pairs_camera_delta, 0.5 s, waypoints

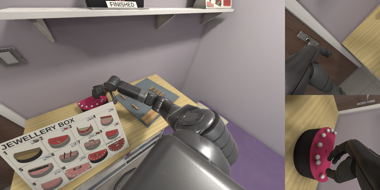R -306 6 701, -24 17 96, -93 24 -27, 17, tips 15 31 124, 24 63 125, 6 63 125, -10 40 66, -21 39 60. L -742 180 292, -1 72 69, 35 65 -67, 96, tips 15 13 123, 23 -104 125, 6 -106 126, -10 -40 66, -21 -39 59. Base. Head -47 43. Camera 629, 2 -72 -70

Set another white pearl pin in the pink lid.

R: position x=+0 y=+3 z=-3 rotation rx=+3.1 ry=-4.2 rz=-2.5 grip=+1 thumb thumb_x=+0 thumb_y=+0 thumb_z=+0 index index_x=+0 index_y=+0 index_z=+0 middle middle_x=+0 middle_y=+0 middle_z=+0 ring ring_x=+0 ring_y=+0 ring_z=+0 little little_x=+0 little_y=+0 little_z=+0 | L: position x=+0 y=+0 z=+0 rotation rx=-0.5 ry=+0.2 rz=+0.5 thumb thumb_x=+0 thumb_y=+0 thumb_z=+0 index index_x=+0 index_y=-2 index_z=+0 middle middle_x=+0 middle_y=+0 middle_z=+0 little little_x=+0 little_y=+0 little_z=+0 | base forward=+0 left=+0 turn_left=+0.0
